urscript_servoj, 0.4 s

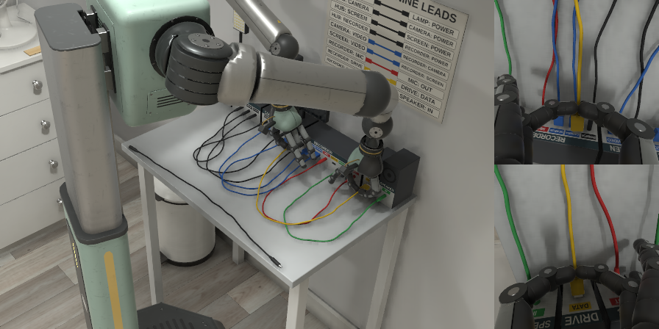R joints 76 15 -115 62 -56 5 35, 576 -114 30, -4 8 -100, -27 96 9, 0, tips 0 -10 129, 23 77 145, 0 6 132, -23 78 145. L joints 76 28 -110 103 -59 -24 87, 463 87 72, 13 -8 -99, -28 95 -12, 0, tips 0 11 129, 23 -83 144, 0 -6 131, -23 -77 146. Torso joints 867. Base. Camera -299 -1196 1156, 35 71 -61, 90 -43 2
servoj([1.3297, 0.2652, -2.0023, 1.0888, -0.9856, 0.0903, 0.6040]) # right
rq_move(255) # right
set_thumb([0.000, -0.010, 0.129]) # right
set_index([0.023, 0.077, 0.145]) # right
set_middle([0.000, 0.006, 0.132]) # right
set_ring([-0.023, 0.078, 0.145]) # right
servoj([1.3240, 0.4834, -1.9188, 1.7928, -1.0304, -0.4189, 1.5271]) # left
rq_move(255) # left
set_thumb([0.000, 0.011, 0.129]) # left
set_index([0.023, -0.083, 0.144]) # left
set_middle([0.000, -0.006, 0.131]) # left
set_ring([-0.023, -0.077, 0.146]) # left
set_torso([0.867])
set_base([0.000, 0.000, 0.0000])

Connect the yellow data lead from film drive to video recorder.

servoj([1.3315, 0.2290, -2.0033, 1.0212, -0.9853, 0.1151, 0.5835]) # right
set_thumb([0.000, 0.003, 0.120]) # right
set_index([0.023, 0.078, 0.145]) # right
set_middle([0.000, -0.015, 0.116]) # right
servoj([1.3232, 0.4829, -1.9189, 1.7859, -1.0281, -0.4150, 1.5215]) # left
set_thumb([0.000, 0.004, 0.126]) # left
set_index([0.023, -0.089, 0.140]) # left
set_middle([0.000, 0.004, 0.125]) # left
set_base([0.000, 0.000, 0.0001])
